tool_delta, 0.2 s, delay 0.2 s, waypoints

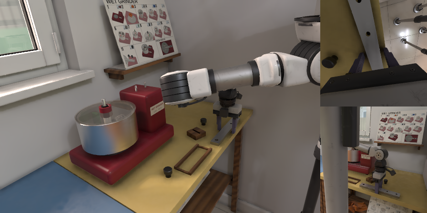R 259 485 852, 1 100 0, 80 0 -61, 56. Base. Camera 498, -3 38 92, 100 8 0

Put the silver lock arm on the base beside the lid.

R499500500500500499468 B500500500
